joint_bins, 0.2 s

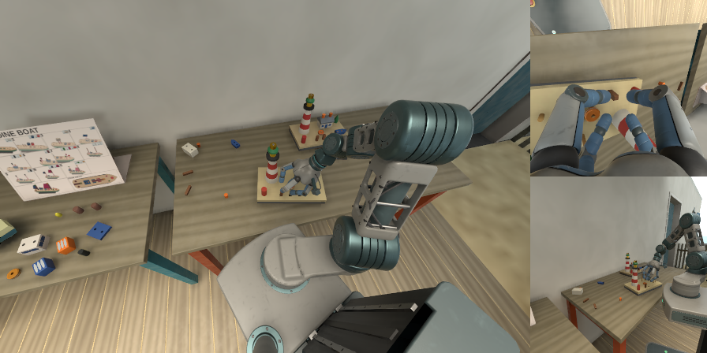R joints 120 -77 14 133 -36 31 -38, 284 -194 113, 30 41 -86, 91 16 39, 43, tips 0 -31 157, 31 0 158, 0 31 157, -30 0 158. Torso joints 592. Base. Head -35 54. Camera -1 120 754, 48 -34 -81, -58 -82 0

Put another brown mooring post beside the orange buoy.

105 85 95 146 167 114 145 71 128 128 128 128 128 128 128 128 128 128 128 128 128 128 128 128 128 128
